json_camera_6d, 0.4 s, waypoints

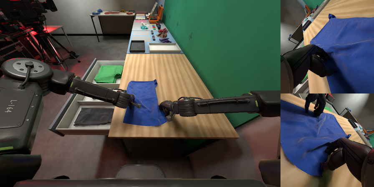R 144 117 580, 0 67 74, -44 -67 60, 33, tips 13 16 104, 17 62 105, 4 62 105, -11 62 102, -23 64 92. L -56 75 618, 0 67 74, -15 74 -66, 33, tips 12 -16 104, 17 -62 105, 3 -62 105, -11 -63 102, -23 -64 92. Base. Head 0 48. Camera 672, 0 -67 -74
{"right": {"position": [0.144, 0.117, 0.580], "rotation": [-0.897, 0.330, -0.295, -0.443, -0.665, 0.601], "gripper": 0.033, "thumb": [0.013, 0.016, 0.104], "index": [0.017, 0.062, 0.105], "middle": [0.004, 0.062, 0.105], "ring": [-0.011, 0.062, 0.102], "little": [-0.023, 0.064, 0.092]}, "left": {"position": [-0.056, 0.075, 0.618], "rotation": [0.989, 0.111, -0.098, -0.148, 0.736, -0.661], "gripper": 0.033, "thumb": [0.012, -0.016, 0.104], "index": [0.017, -0.062, 0.105], "middle": [0.003, -0.062, 0.105], "ring": [-0.011, -0.063, 0.102], "little": [-0.023, -0.064, 0.092]}, "base": [0.000, 0.000, 0.000], "head": [-0.001, 0.837]}

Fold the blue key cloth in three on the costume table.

{"right": {"position": [0.144, 0.117, 0.581], "rotation": [-0.897, 0.329, -0.295, -0.442, -0.665, 0.602], "gripper": 0.033, "thumb": [0.013, 0.016, 0.105], "index": [0.017, 0.062, 0.105], "middle": [0.003, 0.063, 0.105], "ring": [-0.011, 0.062, 0.102], "little": [-0.023, 0.064, 0.092]}, "left": {"position": [-0.056, 0.076, 0.620], "rotation": [0.989, 0.112, -0.099, -0.149, 0.734, -0.663], "gripper": 0.024, "thumb": [0.012, -0.021, 0.104], "index": [0.017, -0.058, 0.105], "middle": [0.003, -0.058, 0.105], "ring": [-0.011, -0.058, 0.102], "little": [-0.023, -0.059, 0.092]}, "base": [0.000, 0.000, 0.000], "head": [-0.001, 0.836]}
